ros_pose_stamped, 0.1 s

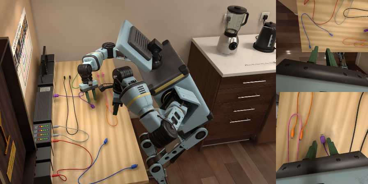R 496 -149 60, -14 32 -94, 91 41 0, 34. L 410 286 320, 15 -4 -99, -21 -98 0, 26. Base. Camera 568 1290 1184, -21 -78 -59, -97 22 5
right_pose: {position: {x: 0.4956, y: -0.1494, z: 0.0596}, orientation: {x: -0.535, y: -0.826, z: -0.095, w: 0.147}}
right_gripper: {position: 0.0339}
left_pose: {position: {x: 0.4100, y: 0.2858, z: 0.3202}, orientation: {x: 0.991, y: -0.105, z: 0.079, w: 0.010}}
left_gripper: {position: 0.0256}
base: {forward: 0.0000, left: 0.0000, turn_left: 0.000}

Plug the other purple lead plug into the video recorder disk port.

right_pose: {position: {x: 0.4958, y: -0.1490, z: 0.0548}, orientation: {x: -0.536, y: -0.826, z: -0.095, w: 0.147}}
base: {forward: 0.0003, left: 0.0000, turn_left: 0.000}
